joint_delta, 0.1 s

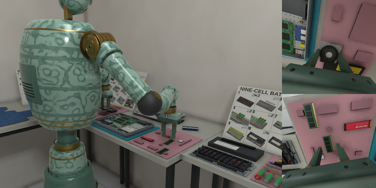R joints 7 52 -21 108 82 -107 55, 352 -369 42, 1 -1 -100, -11 99 -1, 45. L joints 67 45 -95 106 88 -86 91, 396 204 58, 1 0 -100, 0 100 0, 57. Torso joints 398. Base. Camera -538 -1046 506, 70 68 -22, 70 -71 1

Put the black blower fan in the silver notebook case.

L510424493487510468571490 B500500500
